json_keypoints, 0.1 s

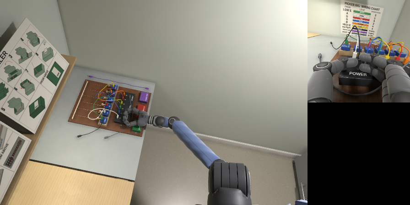R 553 -801 62, 99 -6 -16, -4 -100 8, 3, tips 0 -14 159, 15 10 160, -15 13 162. Base. Camera 391 41 1557, -1 -56 -83, -98 -16 12
{"arm": {"points": [434.6, -794.2, 81.3, 553.2, -789.5, 60.8, 552.3, -812.1, 62.7], "thumb": [0.0, -13.8, 159.3], "index": [15.2, 10.1, 160.5], "middle": [-15.2, 12.7, 161.5]}, "base": [0.0, 0.0, 0.000]}

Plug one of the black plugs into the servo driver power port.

{"arm": {"points": [435.1, -793.8, 81.5, 553.9, -786.6, 60.7, 552.7, -814.3, 63.0], "thumb": [0.0, -18.8, 158.3], "index": [15.2, 17.1, 159.5], "middle": [-15.2, 16.8, 159.5]}}
